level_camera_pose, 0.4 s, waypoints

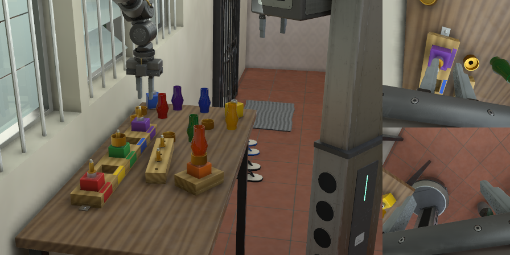R 321 453 2158, 0 100 0, 76 0 65, 110. L -156 567 1721, -1 100 1, 98 1 -19, 26. Base. Camera 1511, 0 37 93, 100 1 0
R580613789500600500576500565110 L461642680499600501598501481026 B500500500

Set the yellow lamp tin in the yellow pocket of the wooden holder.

R580613790500600500576500565110 L483641701499600501593501464066
